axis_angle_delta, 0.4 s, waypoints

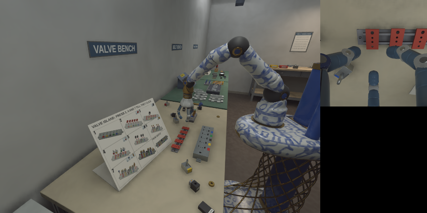R 506 -139 98, 0 0 -100, 76 65 0, 46, tips 0 -31 146, 27 15 147, -27 15 147. Base. Camera 632 798 565, 5 -92 -38, -100 -6 1

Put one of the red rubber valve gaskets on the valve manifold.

position: 0.7 -0.6 -0.9; gripper: 4.6; index: 0.0 0.0 0.0; middle: 0.0 0.0 0.0
